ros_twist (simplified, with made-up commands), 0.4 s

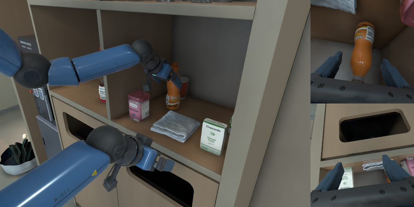R 414 -222 36, 74 -1 -67, 1 100 0, 94. L 735 -69 131, 73 -5 -69, 7 100 0, 94. Camera 28 -485 445, 74 50 -45, 57 -82 1

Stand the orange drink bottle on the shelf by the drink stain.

right_twist: {linear: {x: 0.000, y: 0.000, z: 0.000}, angular: {x: 0.00, y: 0.00, z: 0.00}}
right_gripper: {position: 0.094}
left_twist: {linear: {x: 0.093, y: -0.006, z: -0.029}, angular: {x: 0.00, y: 0.00, z: 0.00}}
left_gripper: {position: 0.094}
